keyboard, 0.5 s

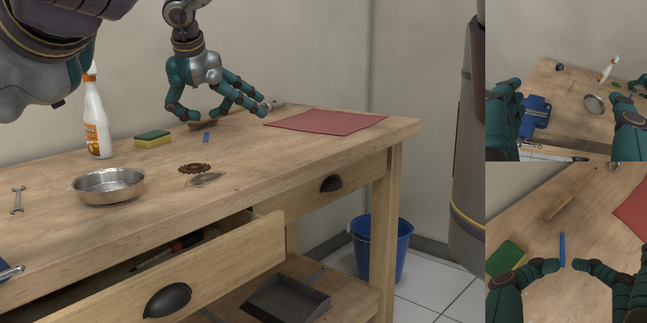R -123 276 1327, 7 88 47, 100 -9 1, 23, tips 0 -27 208, 37 164 207, 0 24 211, -37 164 207. L -326 79 593, -62 37 69, 64 -27 72, 202, tips 0 120 232, 37 -117 234, 0 -117 234, -37 -117 234. Camera 350, -2 30 95, 100 5 0

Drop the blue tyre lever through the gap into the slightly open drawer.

R> a3 f35 w12 x1
